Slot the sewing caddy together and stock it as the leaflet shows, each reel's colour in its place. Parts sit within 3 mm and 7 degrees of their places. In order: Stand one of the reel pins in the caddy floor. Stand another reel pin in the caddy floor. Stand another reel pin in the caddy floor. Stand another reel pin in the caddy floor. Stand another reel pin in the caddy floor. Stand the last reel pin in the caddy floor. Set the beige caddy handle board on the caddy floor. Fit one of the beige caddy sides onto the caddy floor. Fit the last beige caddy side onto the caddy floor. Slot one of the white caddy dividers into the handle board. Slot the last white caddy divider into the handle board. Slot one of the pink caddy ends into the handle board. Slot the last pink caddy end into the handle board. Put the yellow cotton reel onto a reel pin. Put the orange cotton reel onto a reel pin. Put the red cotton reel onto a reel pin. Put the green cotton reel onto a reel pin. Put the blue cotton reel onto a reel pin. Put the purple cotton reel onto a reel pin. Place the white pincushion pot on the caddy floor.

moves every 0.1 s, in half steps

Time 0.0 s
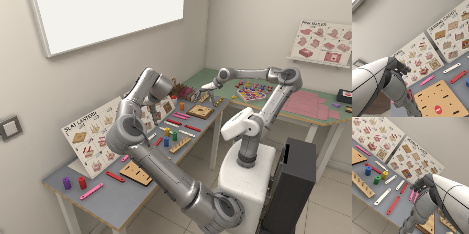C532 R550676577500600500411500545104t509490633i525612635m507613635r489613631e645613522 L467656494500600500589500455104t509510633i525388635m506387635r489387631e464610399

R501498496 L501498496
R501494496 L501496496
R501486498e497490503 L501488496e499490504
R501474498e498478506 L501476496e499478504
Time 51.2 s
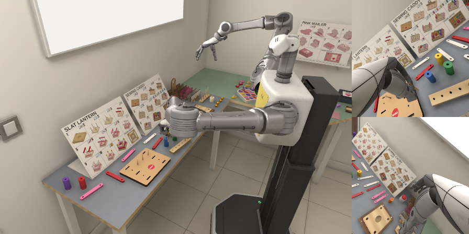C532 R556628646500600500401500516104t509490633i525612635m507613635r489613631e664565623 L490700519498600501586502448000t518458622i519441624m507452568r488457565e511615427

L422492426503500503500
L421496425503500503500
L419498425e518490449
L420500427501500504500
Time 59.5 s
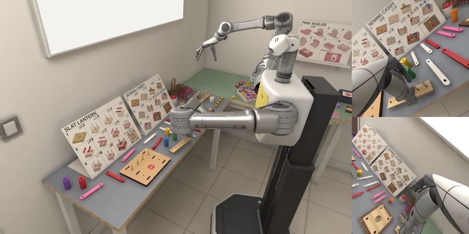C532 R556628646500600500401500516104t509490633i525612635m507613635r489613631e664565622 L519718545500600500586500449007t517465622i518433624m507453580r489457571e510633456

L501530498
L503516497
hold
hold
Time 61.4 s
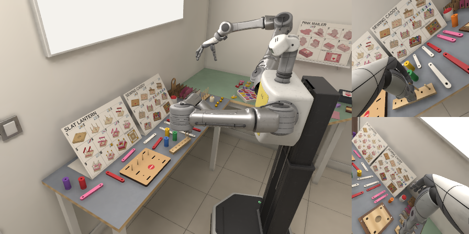C532 R556628646500600500401500516104t509490633i525612635m507613635r489613631e664565622 L519709545500600500586500449000t518458622i520441623m507453576r489456567e510627456

L501462498t500493498m500500497r500500497
L502482499t500493498m500500497r500499497
Lt500493498m500500497r500499497
hold
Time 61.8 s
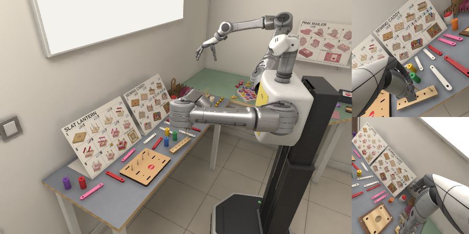C532 R556628646500600500401500516104t509490633i525612635m507613635r489613631e664565623 L519704545500600500586500449000t518458622i520441624m507452572r489456563e510624455

Lt500493498m500500497r500499497
Lr499501502
Lr499501502
Lt501493497
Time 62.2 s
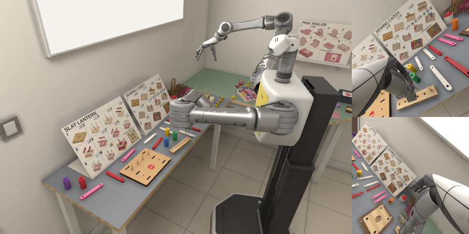C532 R556628646500600500401500516104t509490633i525612635m507613635r489613631e664565622 L519704545500600500586500449000t518458622i520441624m507452569r488456564e510624455

Lr500501501
hold
Lr500501501
hold
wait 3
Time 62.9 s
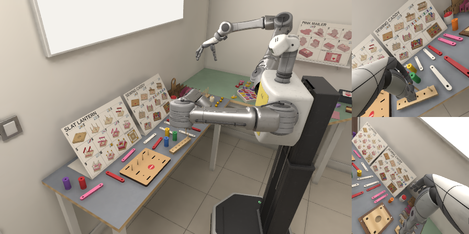C532 R556628646500600500401500516104t509490633i525612635m507613635r489613631e664565622 L519704545500600500586500449000t518458622i520441624m507453569r488457565e510624455

L483500477
L464502455501500502500
L447506434
L438508423501500502500
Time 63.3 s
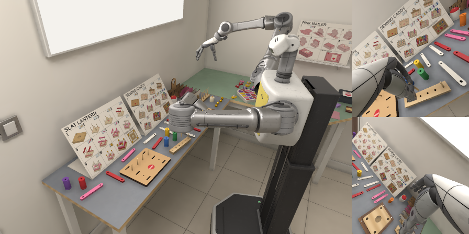C532 R556628646500600500401500516104t509490633i525612635m507613635r489613631e664565622 L512705537499600500586501449000t518458622i520441624m507453569r488457565e509623445

L433508418501500502500
L431510417501500502500
L431512417503500503500
L433512418
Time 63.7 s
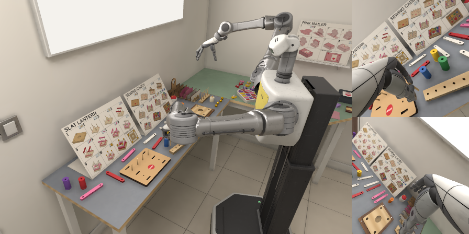C532 R556628646500600500401500516104t509490633i525612635m507613635r489613631e664565623 L494708518497600502586504449000t518458622i520441624m507453569r488457565e511622426

L435516419501500502500
L438520423501500502500
L450524439501500502500
L468524458501498502500
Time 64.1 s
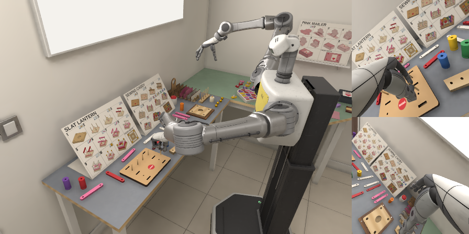C532 R556628646500600500401500516104t509490633i525612635m507613635r489613631e664565623 L482713503496600503586505449000t518458622i520441624m507453569r488457565e514622412

L485514479
hold
hold
hold
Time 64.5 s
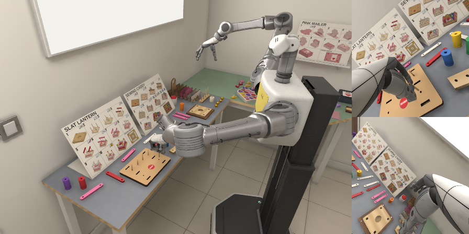C532 R556628646500600500401500516104t509490633i525612635m507613635r489613631e664565623 L481714502495600503586506449000t518458622i520441624m507453569r488457565e515623411

L502512499501502502500
L502524499501502504500
L503524497501500504500
L503516497
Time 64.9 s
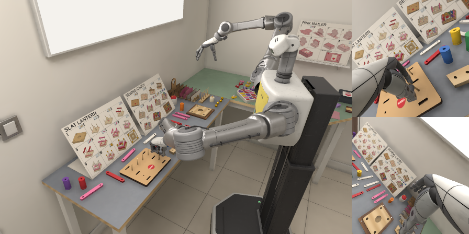C532 R556628646500600500401500516104t509490633i525612635m507613635r489613631e664565623 L481718502493600504586508449000t518458622i520441624m507453569r488457565e515627411

L502506499
hold
hold
hold
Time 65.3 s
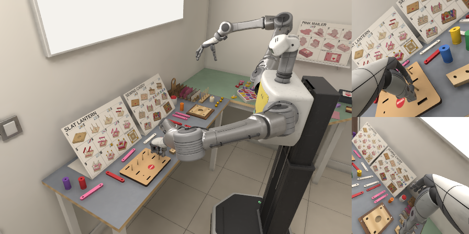C532 R556628646500600500401500516104t509490633i525612635m507613635r489613631e664565623 L481719502493600504586508449000t518458622i520441624m507453569r488457565e515628411

L501508498
L501514498
L502510499
hold
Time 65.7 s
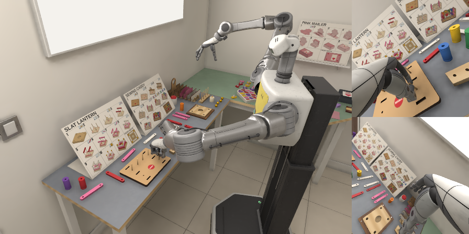C532 R556628646500600500401500516104t509490633i525612635m507613635r489613631e664565623 L481721502493600504586508449000t518458622i520441624m507453569r488457565e515629411

hold
hold
L501500496t501497499i501504498
Lt500500499i500501500
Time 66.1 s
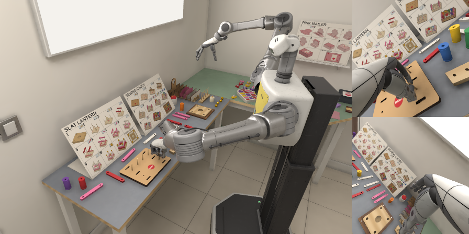C532 R556628646500600500401500516104t509490633i525612635m507613635r489613631e664565623 L481721502493600504586508449000t518459622i520441624m507453569r488457565e515629411

Lt500501500i500499500
hold
L502498499t500501500i500499499
Li500499500
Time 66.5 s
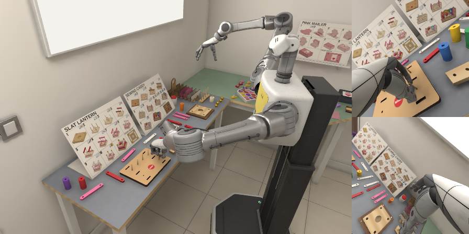C532 R556628646500600500401500516104t509490633i525612635m507613635r489613631e664565623 L481721502493600504586508449000t518460622i520439623m507453569r488457565e515629411

Lt499505500i499495500m500500501
Lt499505500i499494500m500501505r500500503
Li499495500m500500507r501499505
Li499498500m500500507
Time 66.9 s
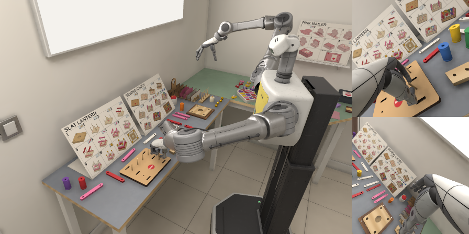C532 R556628646500600500401500516104t509490633i525612635m507613635r489613631e664565623 L481721502493600504586508449006t517465622i519433624m507453575r489457569e515629411

Lm500500506r501499503
Lr500500502
hold
hold
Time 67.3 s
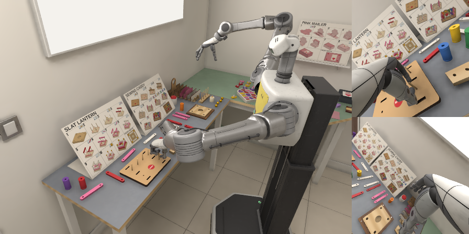C532 R556628646500600500401500516104t509490633i525612635m507613635r489613631e664565623 L481721502493600504586508449006t517465622i518433624m507453579r489457571e515629411

hold
hold
hold
hold
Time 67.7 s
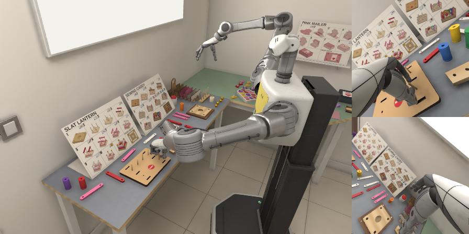C532 R556628646500600500401500516104t509490633i525612635m507613635r489613631e664565623 L481721502493600504586508449006t517465622i518433624m507453579r489457571e515629411

L501478498
L504458501m500500501
L515458512
L528468528499500498500
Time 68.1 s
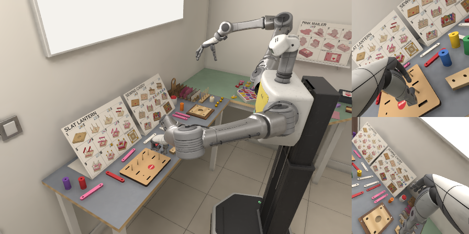C532 R556628646500600500401500516104t509490633i525612635m507613635r489613631e664565623 L482714504493600504586508449006t517465622i518433624m507453580r489457571e515625411

L547476550
L561480568499500498500
L565484575499500498500
L568486578499500498500
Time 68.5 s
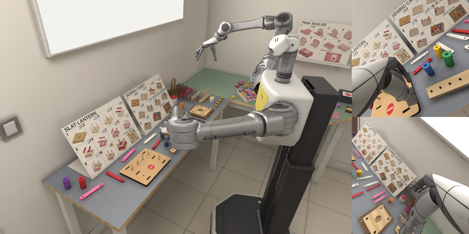C532 R556628646500600500401500516104t509490633i525612635m507613635r489613631e664565623 L495710519495600503586506449006t517465622i518433624m507453580r489457571e511625422

L571490577499500498500
L569494574499500498500
L569496576499500496500
L570498579499500496500
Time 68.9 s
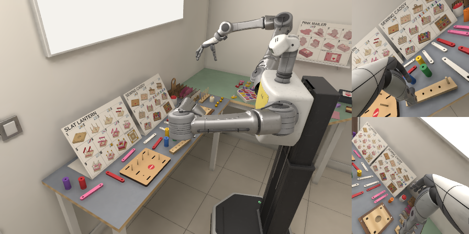C532 R556628646500600500401500516104t509490633i525612635m507613635r489613631e664565623 L510709536498600501586503449006t517465622i518433624m507453580r489457571e509628441

L569502576499500498500
L564506569499500498500
L550512553
L534514536501502498500
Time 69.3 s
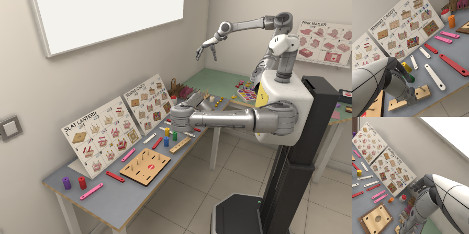C532 R556628646500600500401500516104t509490633i525612635m507613635r489613631e664565622 L523712550499600500586501449006t517465622i518433624m507453580r489457571e511632459

L517510515
L506502502500500500500
hold
hold
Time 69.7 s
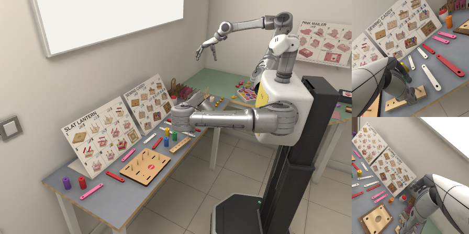C532 R556628646500600500401500516104t509490633i525612635m507613635r489613631e664565622 L524713551500600500586500449006t517465622i518433624m507453580r489457571e511634462

L502516499
L502532499
L501536498
L501530496
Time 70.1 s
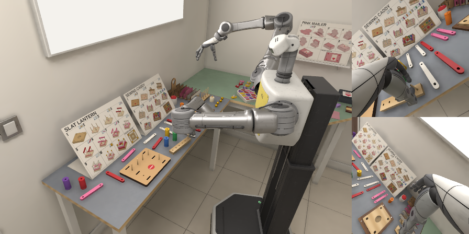C532 R556628646500600500401500516104t509490633i525612635m507613635r489613631e664565622 L524719551500600500586500449006t517465622i518433624m507453580r489457571e512637463

L501516496
L501504498
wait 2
Lt500499500i500502500
Lt500496500i500505500
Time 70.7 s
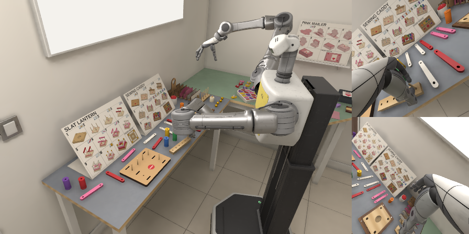C532 R556628646500600500401500516104t509490633i525612635m507613635r489613631e664565622 L524721551500600500586500449006t517465622i518433624m507453580r489457571e512639463

hold
Lt501496500i501505500
Lt501496500i501505500
Lt501496501i501505500
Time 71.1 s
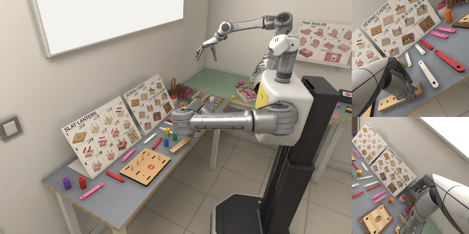C532 R556628646500600500401500516104t509490633i525612635m507613635r489613631e664565622 L524721551500600500586500449000t518460622i519439624m507453580r489457571e512639463

Lt501496501i500502500
Lt500499499i500502498m500500499
Lt500496497i501505496m500500497r500500497
Lt500494496i501508495m500500496
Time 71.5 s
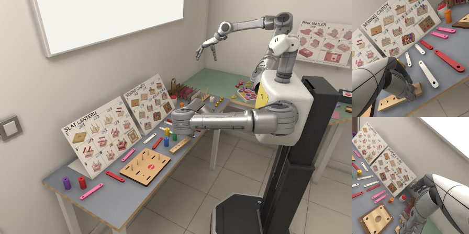C532 R556628646500600500401500516104t509490633i525612635m507613635r489613631e664565622 L524721551500600500586500449000t518459622i519441623m507453579r489457571e512639463

L502496499t500493497i501507497r500500497
L502482499t500494498m500500497r500500497
L502462499t500494498i501506498m500500497r500500497
L501444496t500494498m500500497r500500497
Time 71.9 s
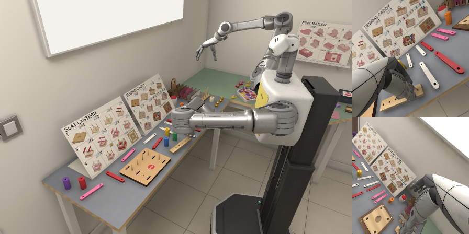C532 R556628646500600500401500516104t509490633i525612635m507613635r489613631e664565622 L524717551500600500586500449000t518459621i519442623m507453575r489457566e512636463

L503436497t500494498m500500497r500499497
L502440499
L502452499t500494498m500500497r500499497
L501472498
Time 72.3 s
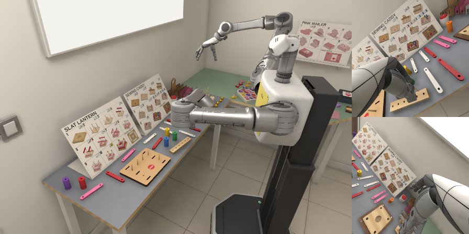C532 R556628646500600500401500516104t509490633i525612635m507613635r489613631e664565622 L524705551499600500586501449000t518459621i519442623m507453571r489456563e511628462

Lt500494498m500499497r500499498
hold
hold
Lr499501502
hold
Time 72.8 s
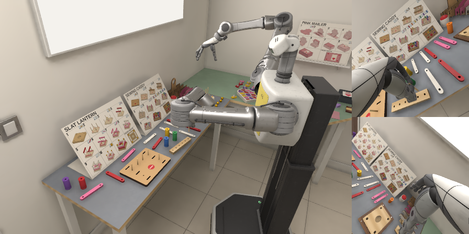C532 R556628646500600500401500516104t509490633i525612635m507613635r489613631e664565623 L524704551500600500586500449000t518459622i519442623m507452568r489455561e511627462

Lr499501502
Lr500501502
hold
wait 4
L485498477
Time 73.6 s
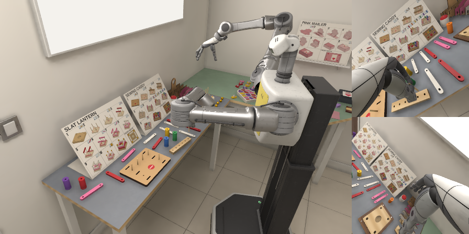C532 R556628646500600500401500516104t509490633i525612635m507613635r489613631e664565622 L524704551500600500586500449000t518459622i519442623m507452568r488456564e511627462

L469496454
L453496434502500501500
L442496421501500502500
L440498414501500502500
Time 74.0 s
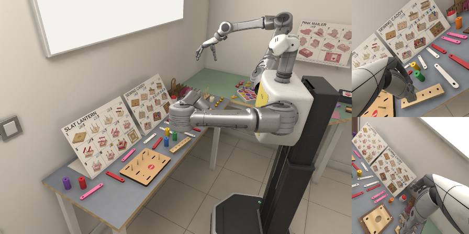C532 R556628646500600500401500516104t509490633i525612635m507613635r489613631e664565622 L514703539499600501586502449000t518459622i519442623m507452568r488456564e509624446

L440498414501500502500
L440498416501500502500
L438498415
L438500413501500502500
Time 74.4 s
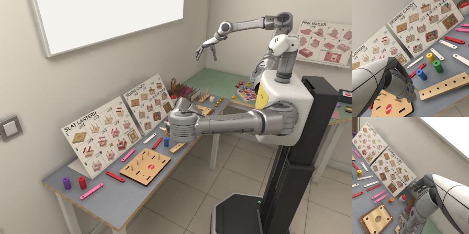C532 R556628646500600500401500516104t509490633i525612635m507613635r489613631e664565623 L500703520497600502586503449000t518459622i519442623m507452568r488456564e511621425

L438500413
L438502413501500502500
L438504415501500502500
L440506416503498503500
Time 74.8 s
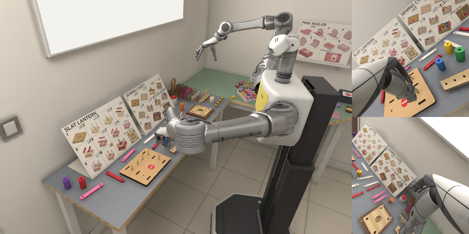C532 R556628646500600500401500516104t509490633i525612635m507613635r489613631e664565623 L486704502496600503585505448000t518459622i519442623m507452568r488456564e516619408

L440506416
L440508416501500502500
L440512416501500502500
L441518418501500502500
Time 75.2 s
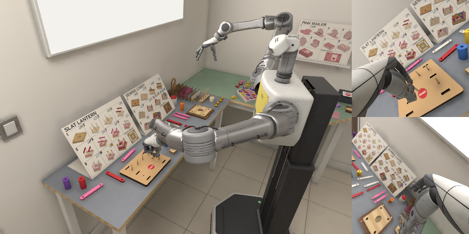C532 R556628646500600500401500516104t509490633i525612635m507613635r489613631e664565623 L472706484494600504586507449000t518459622i519442623m507452568r488456564e522617396

L444524423501500502500
L460530442501500502500
L477532463501500502500
L490520483
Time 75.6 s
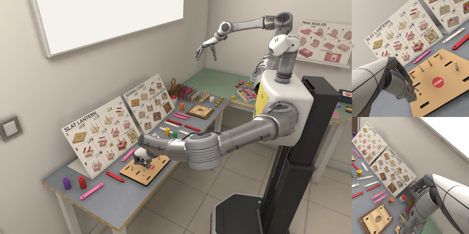C532 R556628646500600500401500516104t509490633i525612635m507613635r489613631e664565623 L463713472493600505585509449000t518459622i519442623m507452568r488456564e525620391

hold
L502498501
hold
L502498499
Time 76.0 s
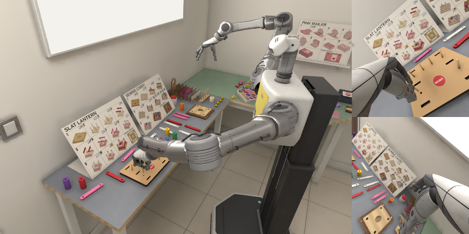C532 R556628646500600500401500516104t509490633i525612635m507613635r489613631e664565623 L462714471492600505585509449000t518459622i519442623m507452568r488456564e525620391

hold
L502506499
L502520499501500502500
L502524499
L502520499
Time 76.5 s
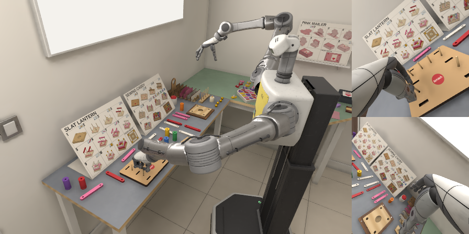C532 R556628646500600500401500516104t509490633i525612635m507613635r489613631e664565623 L462717471492599506585510449000t518459622i519442623m507452568r488456564e525623391

L502512499
hold
hold
hold
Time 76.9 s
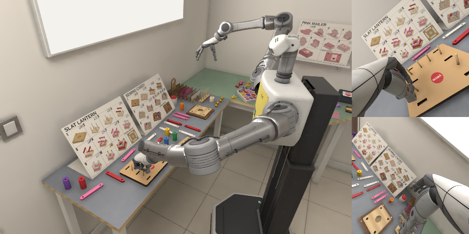C532 R556628646500600500401500516104t509490633i525612635m507613635r489613631e664565623 L462719471492599506585510449000t518459622i519442623m507452568r488456564e524624392

L502506499
L502514499
L501510498
L501502498
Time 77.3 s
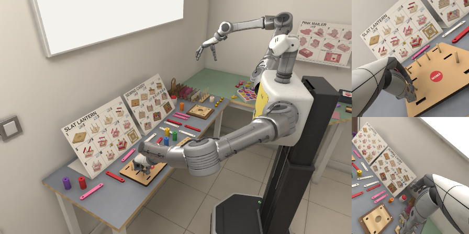C532 R556628646500600500401500516104t509490633i525612635m507613635r489613631e664565623 L462721471492599506585510449000t518459622i519442623m507452568r488456564e524626392

hold
hold
hold
hold
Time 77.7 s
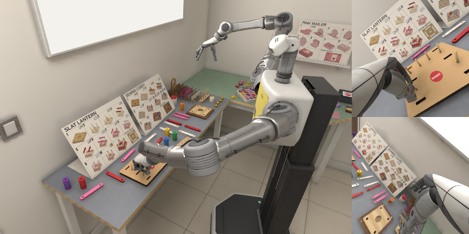C532 R556628646500600500401500516104t509490633i525612635m507613635r489613631e664565623 L462721471492599506585510449000t518459622i519442623m507452568r488456564e524626392

Lt501497499i501503499
Lt500501500i500501500
Li500499500
hold
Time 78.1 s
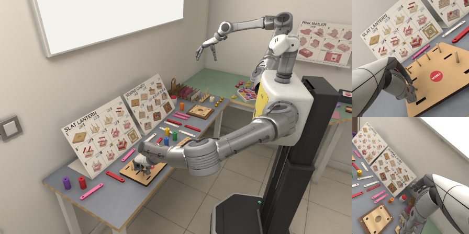C532 R556628646500600500401500516104t509490633i525612635m507613635r489613631e664565623 L462721471492599506585510449000t518461622i519440624m507452568r488456564e524626392

Lt500501500i500499500
Li500499500
Lt499505500i499495500m500500501
Lt499505500i499494500m500501506r500500503
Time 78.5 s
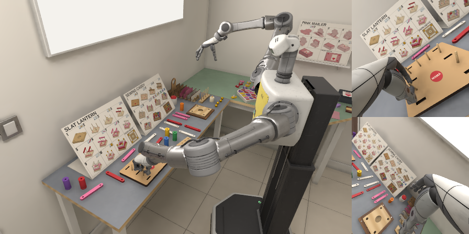C532 R556628646500600500401500516104t509490633i525612635m507613635r489613631e664565623 L462721471492599506585510449003t517464622i519437624m507452569r488457565e524626392

Li499495500m500501508r501500505
Lt500501501m499501507r501500505
Lm499500505
Lr500500502
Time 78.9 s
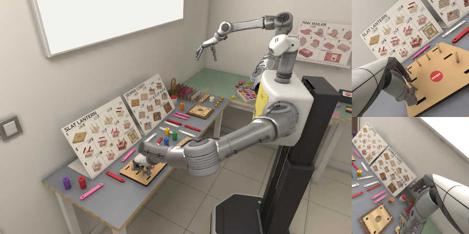C532 R556628646500600500401500516104t509490633i525612635m507613635r489613631e664565623 L462721471492599506585510449006t517466623i518433624m507454577r489457570e524626392

Lm500500502
Lm500499502
hold
hold
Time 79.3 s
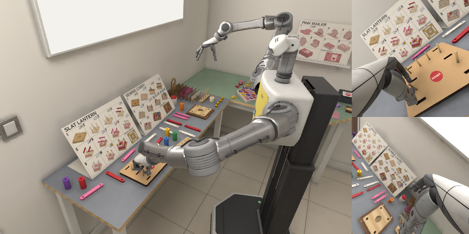C532 R556628646500600500401500516104t509490633i525612635m507613635r489613631e664565623 L462721471492599506585510449007t517466623i518433624m507453580r489457571e524626392

hold
hold
hold
hold
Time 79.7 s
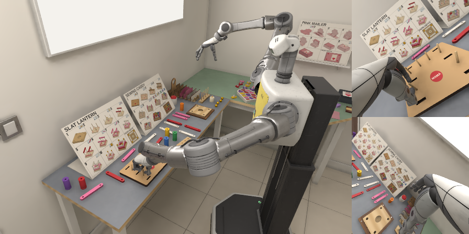C532 R556628646500600500401500516104t509490633i525612635m507613635r489613631e664565623 L462721471492599506585510449007t517466623i518433624m507453580r489457571e524626392

hold
hold
Ri499500500m500495500r500499500
Ri496500500m499469495r499481501
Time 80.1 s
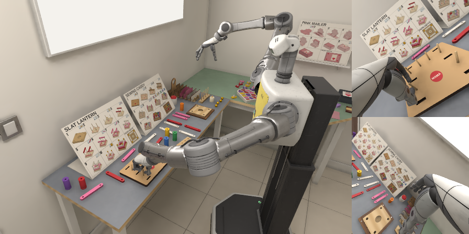C532 R556628646500600500401500516104t509490633i525612635m507611635r489613631e664565623 L462721471492599506585510449007t517466623i518433624m507453580r489457571e524626392

Ri494500500m499443473r499449488
Ri493500499m500447455r500435456
Ri497500500m500472455r501456447
Ri497502499m501493476r502485461
